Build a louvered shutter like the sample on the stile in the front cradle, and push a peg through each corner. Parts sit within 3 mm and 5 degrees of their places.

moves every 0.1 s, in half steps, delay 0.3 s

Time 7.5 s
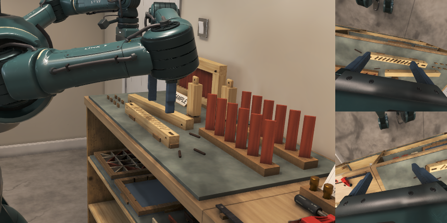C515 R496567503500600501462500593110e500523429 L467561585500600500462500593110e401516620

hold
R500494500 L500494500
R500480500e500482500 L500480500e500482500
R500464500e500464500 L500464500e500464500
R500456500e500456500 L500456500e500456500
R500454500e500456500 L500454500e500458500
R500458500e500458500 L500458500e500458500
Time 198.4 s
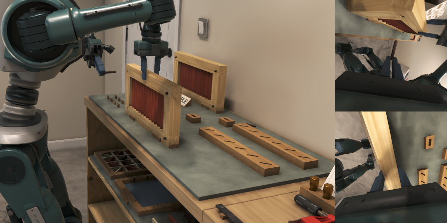C515 R485572611500600500591500542035e492509537 L442575640540556428522418448006e346537686

L506500503
hold
hold
hold
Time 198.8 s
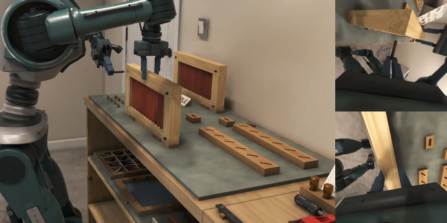C515 R485572611500600500591500542035e492509537 L447576643540557428522418448006e351537690

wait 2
L508500503500502500500
L513500506
L511500506
L507500505
L506500503
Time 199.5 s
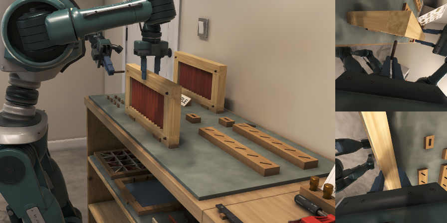C515 R485572611500600500591500542035e492509537 L448576643539557428522418447006e353536691

hold
L502500500
L504500503
hold
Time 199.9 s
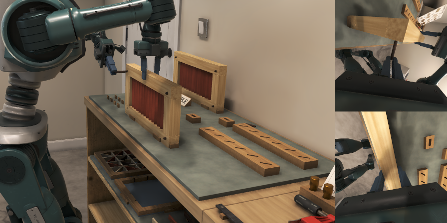C515 R485572611500600500591500542035e492509537 L450576644539557428522418447006e354536692

L504500501
L504500501
L504500503
hold
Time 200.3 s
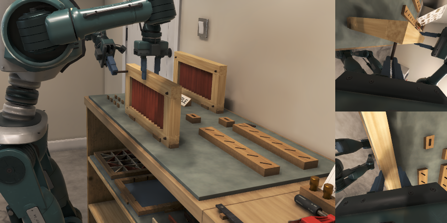C515 R485572611500600500591500542035e492509537 L451576644539557428522418447006e355536692

L504500503
L506500503
L506500503
hold
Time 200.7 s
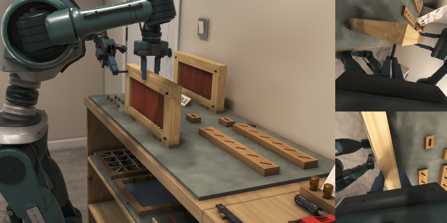C515 R485572611500600500591500542035e492509537 L451576645539557428522418447006e355536693

hold
hold
L512498504
L525498510500500502500
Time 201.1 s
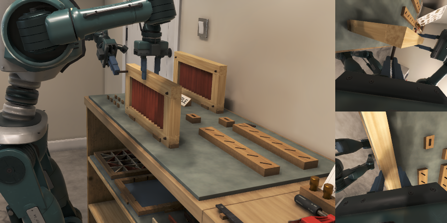C515 R485572611500600500591500542035e492509537 L452576645539557428522418447006e356536693

L531498512497500504500
L529498512
L523498511
L517498508500500500500
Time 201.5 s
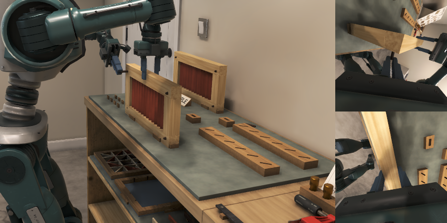C515 R485572611500600500591500542035e492509537 L457575647538557427523418448006e361534696

L510500503
hold
hold
R498500500500500500515 L500500500500500500510
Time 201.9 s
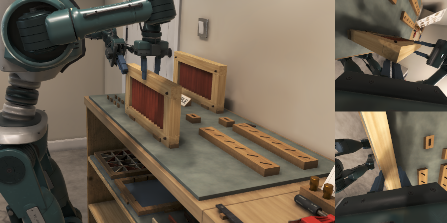C515 R485572611500600500591500542035e492509537 L460575649538557427524418448006e365533698

hold
R500500500
hold
hold
hold
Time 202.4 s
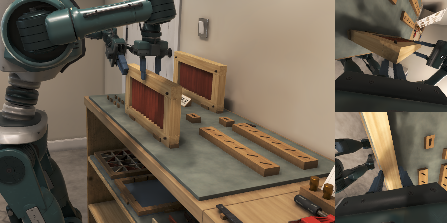C515 R485572611500600500591500542050e492509537 L460575649538557427524418448016e365533698

R500500500500500500460 L500500500500500500483
R500500500500500500460
R500500500500500500460
R500500500500500500463
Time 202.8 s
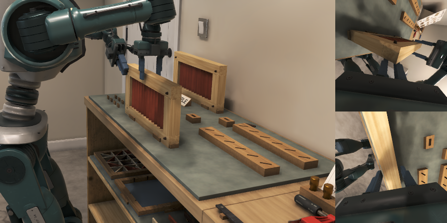C515 R485572611500600500591500542045e492509537 L460575649538557427524418448013e365533698

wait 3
L498500500
L496500497
L496498497
L496498499
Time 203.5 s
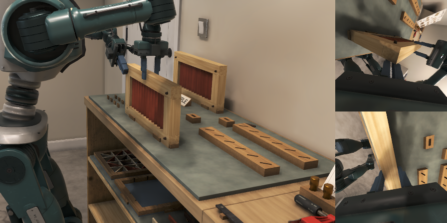C515 R485572611500600500591500542035e492509537 L460575649538557427524418448006e365533698

hold
hold
hold
hold
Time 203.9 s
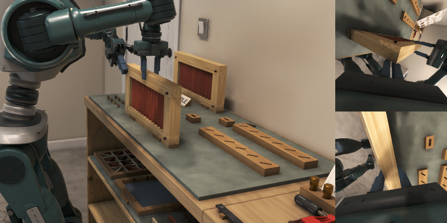C515 R485572611500600500591500542035e492509537 L459575648538557427524418448006e364533698

L485500492
L470500486e468518483
L462500485e461520478
L462500485e463512479
L461502488
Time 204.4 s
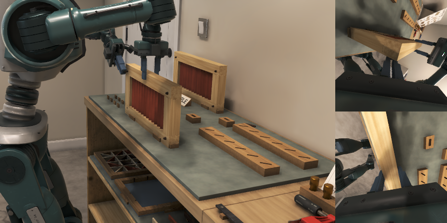C515 R485572611500600500591500542035e492509537 L456575647538557427524418448006e361535696

L456502494
L441500500502500498500
L430500506
L434502509500500498500e432514438
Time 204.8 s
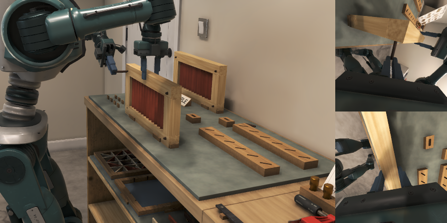C515 R485572611500600500591500542035e492509537 L447575644538557427523418448006e352537690

L449502507500500498500
L471500504
hold
hold
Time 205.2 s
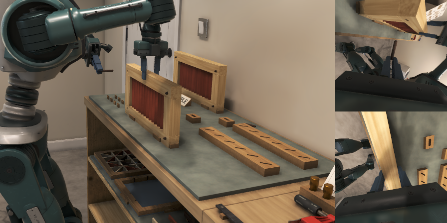C515 R485572611500600500591500542035e492509537 L434575646540557428522418448006e337539677

L504502499
L519500497506500503500
L535500493511500506500
L550500491515500506500
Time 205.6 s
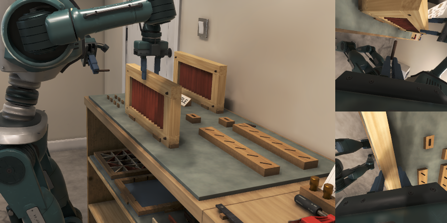C515 R485572611500600500591500542035e492509537 L433575646540557428522418448006e336539676

L556500490517498506500
L548500491515498506500
L533500495512500504500e548496531
L518500499e524500516
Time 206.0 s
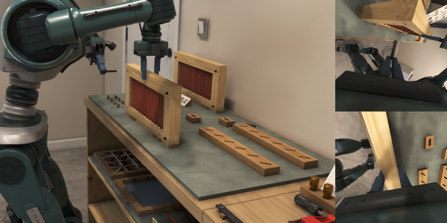C515 R485572611500600500591500542035e492509537 L443575644536566434526425439006e348535688

hold
L500500500
hold
hold
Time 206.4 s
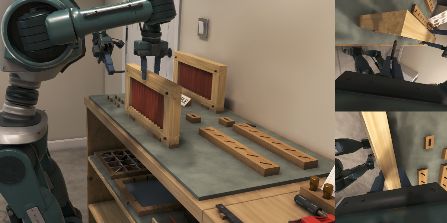C515 R485572611500600500591500542035e492509537 L448576643535570438527429435006e354534693

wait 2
L506500501500498498500
L512502504503498496500
L510502503
L504500503
L502500502
L502500500
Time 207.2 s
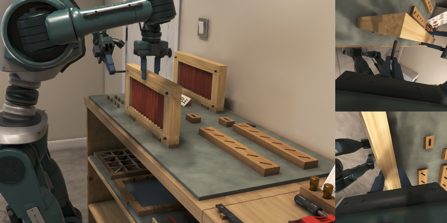C515 R485572611500600500591500542035e492509537 L449576643537570439527429435006e355533693

L504500501
hold
L502500502
L502500502
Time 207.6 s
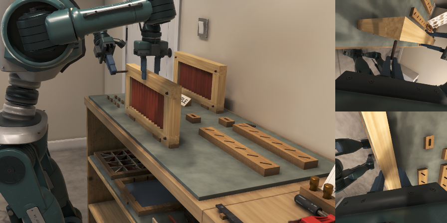C515 R485572611500600500591500542035e492509537 L450576644537570439527429435006e356533693

L502500500
L504500501
hold
L502500502
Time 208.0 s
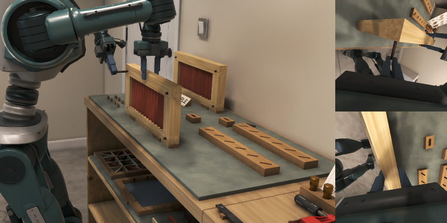C515 R485572611500600500591500542035e492509537 L450576644537570439527429435006e356533694

L502500502
hold
L504500501
hold
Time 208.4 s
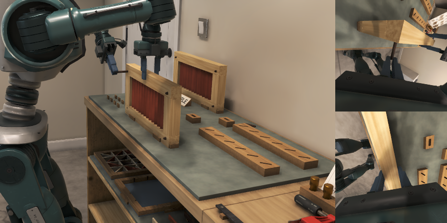C515 R485572611500600500591500542035e492509537 L451576644537570439527429435006e357533694

L506500503
L506498503
hold
L502500500
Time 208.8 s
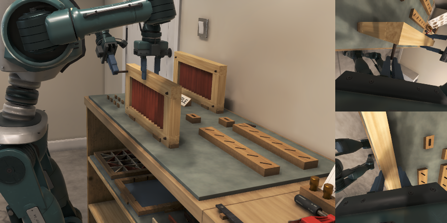C515 R485572611500600500591500542035e492509537 L451576645537570439527429435006e358533695

hold
hold
L483500494
L463500489
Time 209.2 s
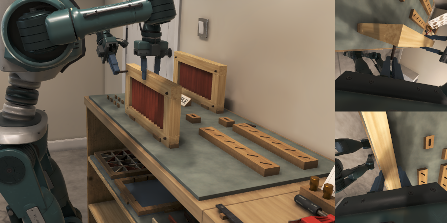C515 R485572611500600500591500542035e492509537 L452576645537570439527429435006e358533695

L455504506501510496500
L459506531503524492500e469518477
L477508551508540487500
L495508562511554481500
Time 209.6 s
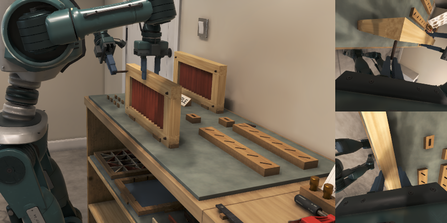C515 R485572611500600500591500542035e492509537 L447576644537570439526429434006e352534691

L505508561511560479500
L510506556511562477500
L513506550513560478500
L518506547513560478500
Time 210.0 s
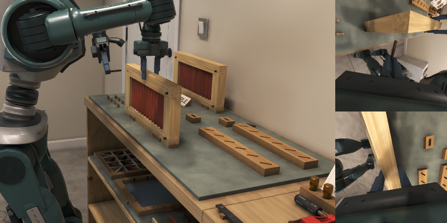C515 R485572611500600500591500542035e492509537 L443578656524570433494432427006e356534694

L522504544511562477500
L525504538511560477500
L530504532514560476500
L532502529514560476500
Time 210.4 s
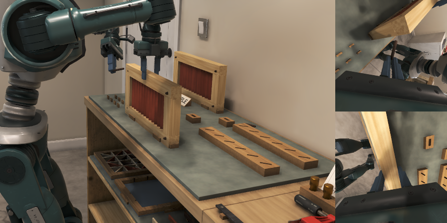C515 R485572611500600500591500542035e492509537 L446579667504574433450444434006e371530700

L535502525511560477500
L538502519511560477500
L540500514513560478500
L541498510513558478500e561476498
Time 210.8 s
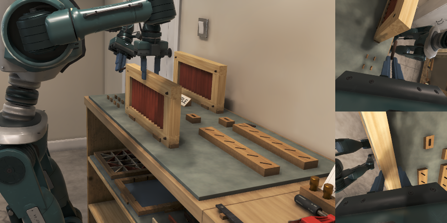C515 R485572611500600500591500542035e492509537 L453580674489581442417461461006e386526704

L544498506511560477500e557474496
L546498502511560477500
L547498498511560477500
L547496495511560477500
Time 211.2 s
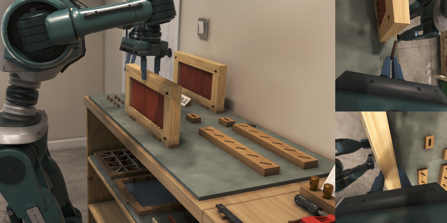C515 R485572611500600500591500542035e492509537 L462579677480588458402478501006e400521704

L548496491513560478500
L552494487514560476500
L553494481511558477500
L555492471511560477500e540482485
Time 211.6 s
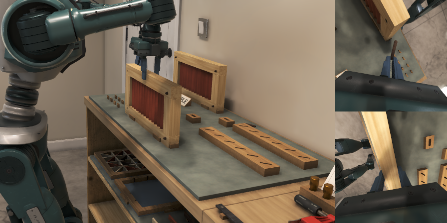C515 R485572611500600500591500542035e492509537 L472579677480595476411492544006e411518702

L549490456511558477500e536478485
L538488445511554479500
L509492449506534487500
L483496463503512494500
